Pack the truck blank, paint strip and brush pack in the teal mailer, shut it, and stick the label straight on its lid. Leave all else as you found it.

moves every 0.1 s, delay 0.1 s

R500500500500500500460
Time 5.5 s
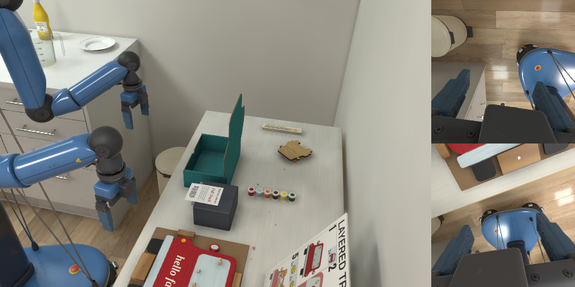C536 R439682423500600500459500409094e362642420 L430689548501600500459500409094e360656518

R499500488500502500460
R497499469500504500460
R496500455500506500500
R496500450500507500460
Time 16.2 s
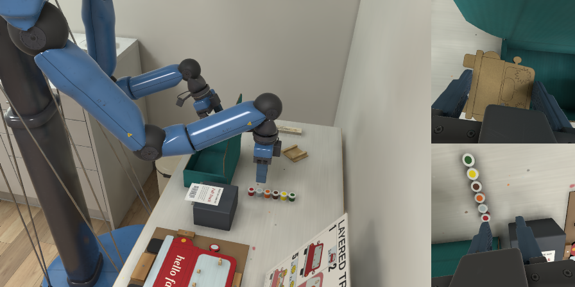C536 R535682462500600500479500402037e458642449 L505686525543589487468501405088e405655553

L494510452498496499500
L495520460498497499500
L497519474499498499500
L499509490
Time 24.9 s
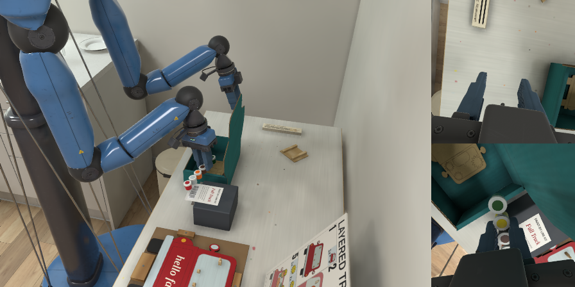C536 R496683480516599497585484449020e421655447 L523679562530595491473500404048e433654552

R517499551498487503500
R517501551498487502500
R517505549499488502500
R514513542499490502500
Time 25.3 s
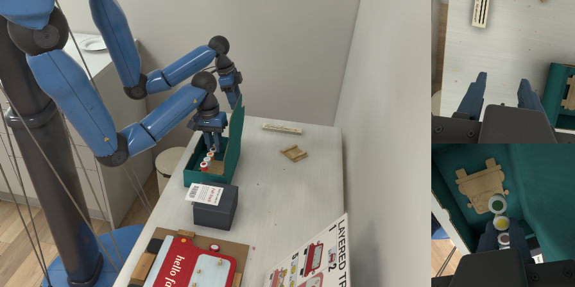C536 R502684499513599496593486465020e431652456 L523679562530595491473500404048e433654552

R511519533500492501500
R507514518
R503504505500499500500
R500500500
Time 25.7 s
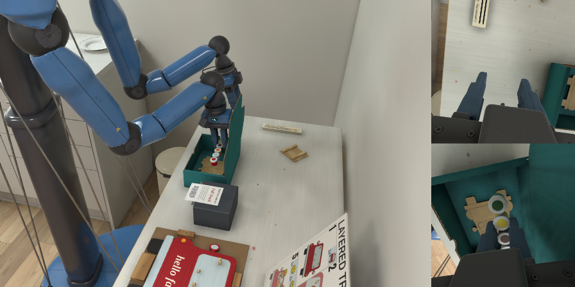C536 R506690511512599496596488474020e439649464 L523680562530595491473499404048e433654552

hold
R500502500
R501516500
R500530500
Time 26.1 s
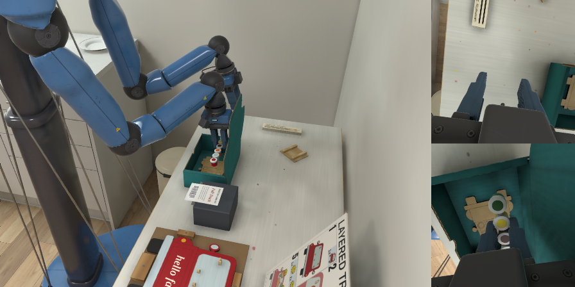C536 R506693511511599496596488474020e438649463 L523679562530595491473499404048e433654552

R499533499
R500528499
R500520500
R500513500501500500511
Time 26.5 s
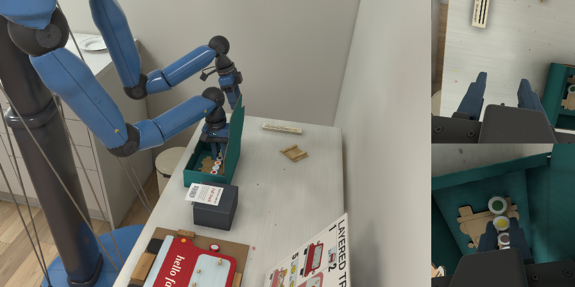C536 R506706510511599496596488474020e437649463 L523679562530595491473500404048e433654552

R499506500
R500502500
hold
R500500500
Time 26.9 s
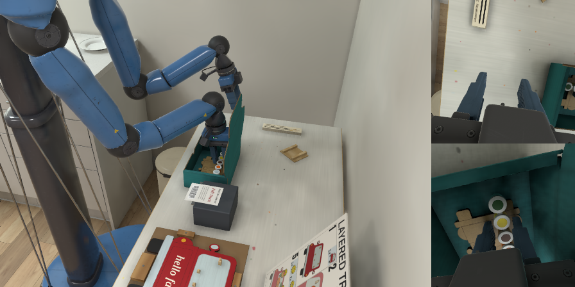C536 R506707510511599497596488474031e437649462 L523679562530595491473500404048e433654552

hold
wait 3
R499480499 L517507502
R498460498 L534514504
R496452495502499499500 L542517505
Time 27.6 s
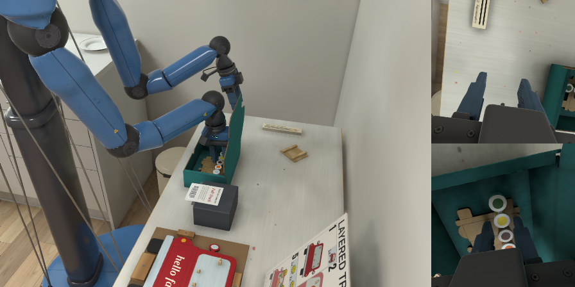C536 R506701510512599497596488474031e437649462 L528682562530595491473499404048e438653553

R493454490504499498497 L545518505
R485464480507499496500 L546518505
R477477470510499495500 L545518504
R474492463513498494500 L545518504
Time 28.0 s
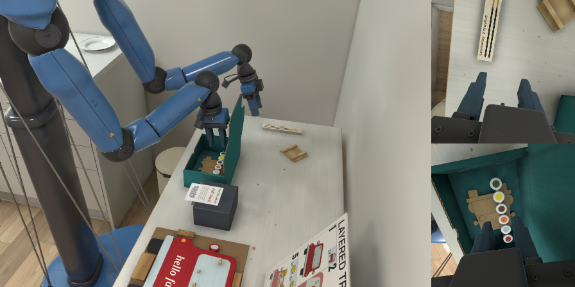C536 R501684504517598506596485475031e428653454 L548690564529595491473499404048e455647556

R476502459514498494496 L545517504
R484502455515498494500 L543516504
R494497453515497495500 L538515504
R501493453515497497500 L523509503
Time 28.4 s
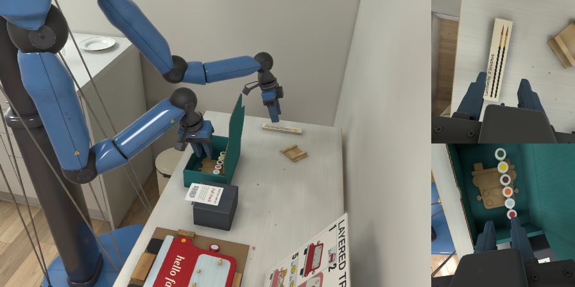C536 R492683485525593528595482474024e406655440 L567698566529595491473499404048e473636558

R505491453514497497500
R503491452514497497500
R499492452514497497500
R497495454514498496500
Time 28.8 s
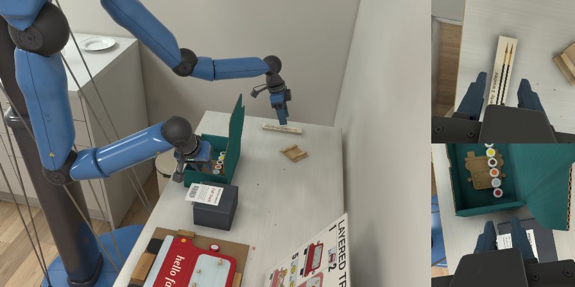C536 R493679465527583549595484475024e401655443 L570700566530595491473499404048e474635559

R496497460512498496500
R497499476507499498500
R499500492
hold
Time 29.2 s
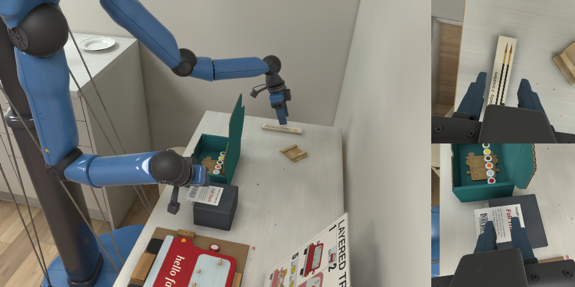C536 R492678451530573562595482474024e403655445 L570700566530595491473499404048e474635558

hold
hold
L501513500500501500500
L501526501
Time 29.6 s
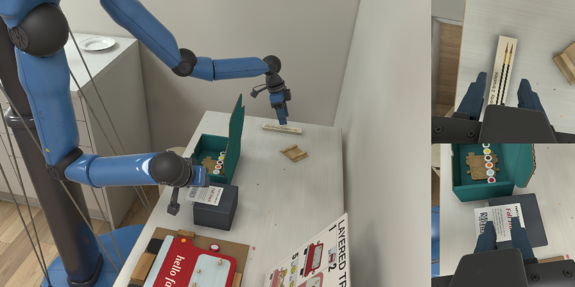C536 R492678451530573561595482474024e403655445 L570700566530595491473499404048e475634559

L500526501
L500519501501500500476
L500510500
hold
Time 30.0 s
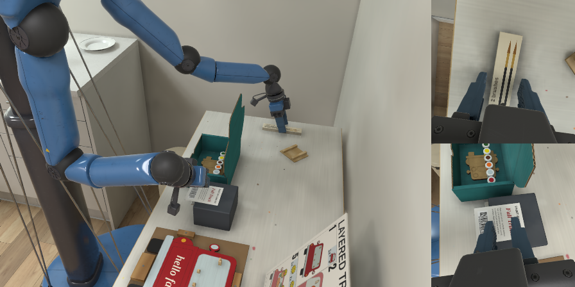C536 R492678451530573561595483474024e403655445 L571710567529595491472500404048e477632559

hold
L500500500
hold
hold
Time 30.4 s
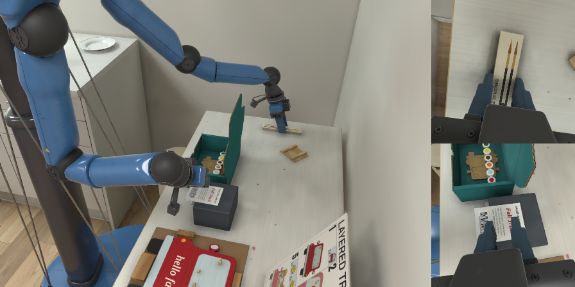C536 R492678451530573561595483474024e403655445 L571711567530595492472500404030e478632559

hold
L499500500500500500490
hold
hold
L500500500
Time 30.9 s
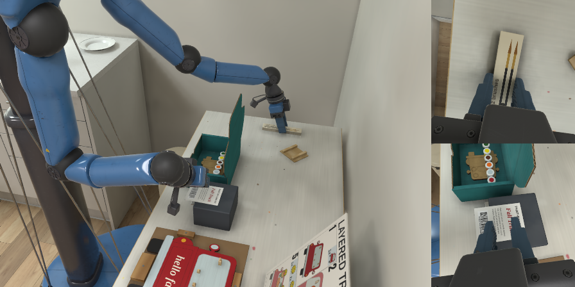C536 R492678451530573561595483474024e403655445 L570711567530595492472500404029e477632559

L500498500
L498487500500501500504
L494474499500503500500
L485467497500508499500
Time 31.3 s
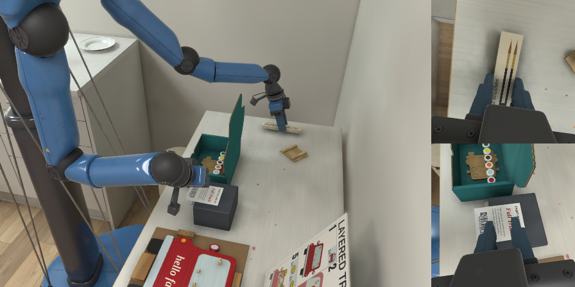C536 R492678451530573561595483474024e403655445 L569705566529595491470500405029e474635559

L476467495500514499500
L470474494500517499500
L468483494500517499500
L466489495500518499500
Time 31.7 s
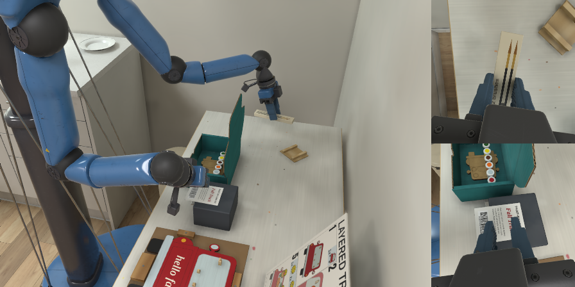C536 R492678451530573561595483474024e403655445 L557694564529594485449502414029e462643558

L464492496500518498500
L460494497500518497500
L457495498500518496500
L454497500500517495500
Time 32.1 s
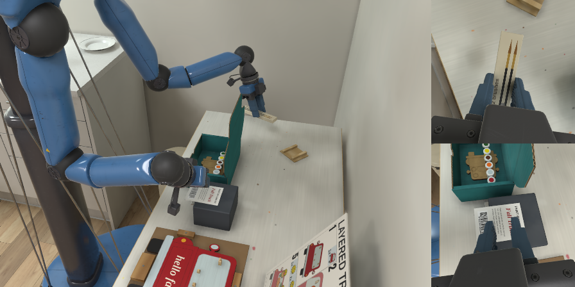C536 R492678451530573561595483474024e403655445 L540690563529593478428505430029e447650557

L451500500500517495500
L453500496500517495500
L456499489501517496500
L462499480501518498500
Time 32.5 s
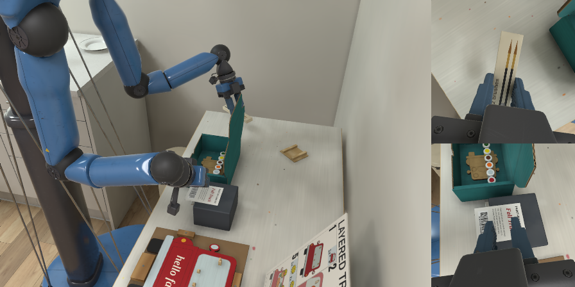C536 R492678451530573561595483474024e403655445 L519690562529591471414512451029e429655553

L468497471501518500500
L473495464501518501500
L477495459501518502500
L481494455502518503500
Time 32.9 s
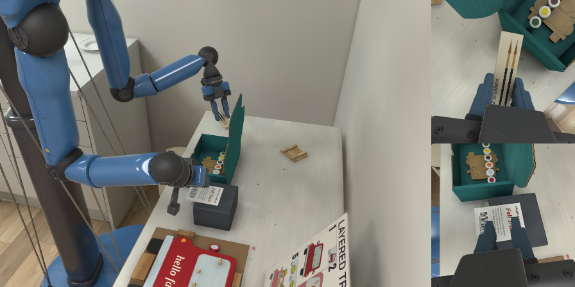C536 R492678451530573561595483474024e403655445 L507688547520592466404512476029e420656550

L484493452502518504500
L486493451502517505500
L487495450502517505500
L488497450501517504500
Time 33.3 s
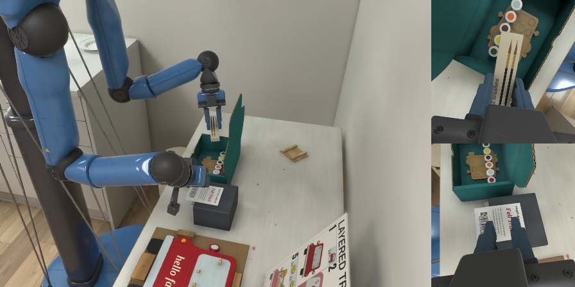C536 R492678451530573561595483474024e403655445 L500686526505594467400506503029e421656549

L488501451501516504500
L489510457502514504500
L492517466501511503500
L496513481500506502500
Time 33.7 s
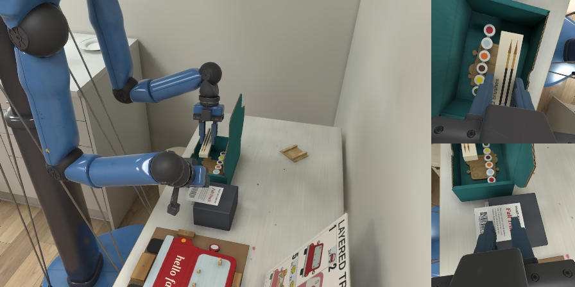C536 R492678451530573561595483474024e403655445 L494689507493595470403501524029e425655547

L499505494
hold
hold
L500516500
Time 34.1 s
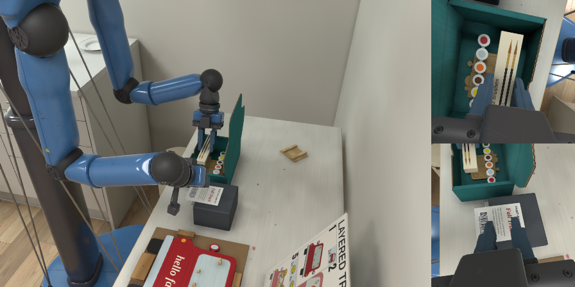C536 R492678451530573561595483474024e403655445 L494691506492595470403500526029e425655547

L500532500
L500533500
L500527501
L500520501
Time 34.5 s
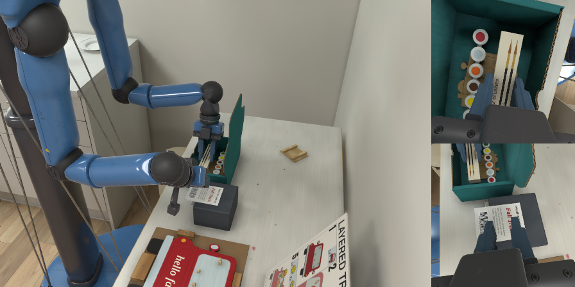C536 R492678451530573561595483474024e403655445 L494703506492595470403500526029e423655547

L500513500500500500510
L500507500
L500503500
hold
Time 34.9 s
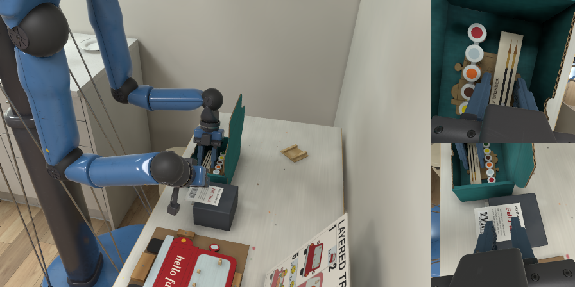C536 R492678451530573561595483474024e403655445 L494708506492595470403500526039e423655548

hold
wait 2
L501481501
L502462504499500499500
L505455511498499498500
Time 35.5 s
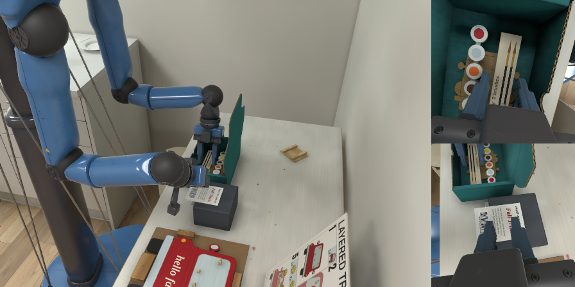C536 R492678451530573561595483474024e403655445 L495700507493595469403501526039e423655548

L509457520498498498496
L515466531497497497500
L519478539495496495493
L521492543494496494500
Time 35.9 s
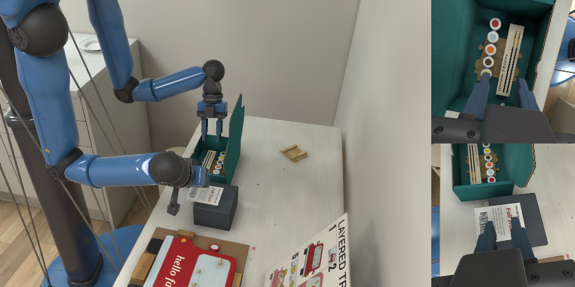C536 R492678451530573561595483474024e403655445 L501685519499593464403508521039e425655548

L522502545494496494500
L524507544495496495497
L527507543495496496494
L532504538495496497500
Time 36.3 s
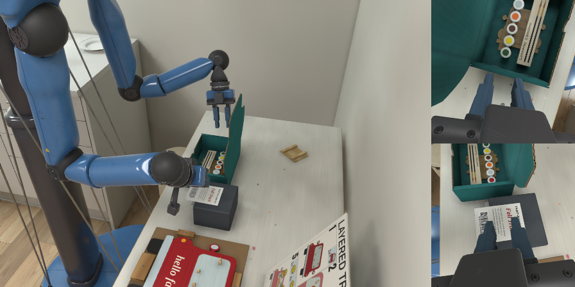C536 R492678451530573561595483474024e403655445 L512687538508589455402516514026e431655552

L537499532495497499500
L542491519496499504500
L544484505497501507500
L542481491497502509500
